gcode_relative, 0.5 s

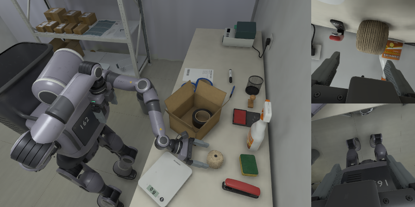R 279 -10 332, 0 0 -100, 0 -100 0, 94. L 691 18 93, 94 11 -34, -12 99 0, 94. Camera 691 -423 915, -29 62 -73, 94 31 -11

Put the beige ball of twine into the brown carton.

T1 G91 G1 X0.0 Y-0.1 Z0.0
T2 G91 G1 X28.4 Y17.4 Z-38.3
